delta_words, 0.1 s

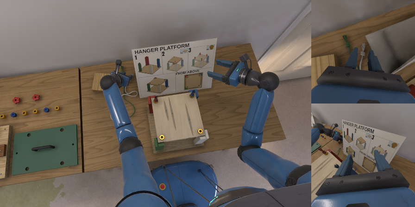R 257 795 446, -71 47 53, 60 0 80, 64. L -167 1021 525, 25 79 56, 91 1 -42, 32. Base. Camera 1940, -1 94 33, 100 1 0

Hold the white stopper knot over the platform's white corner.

R right 0 L right 3 down 4 near 2 tipaway 0 B500500500
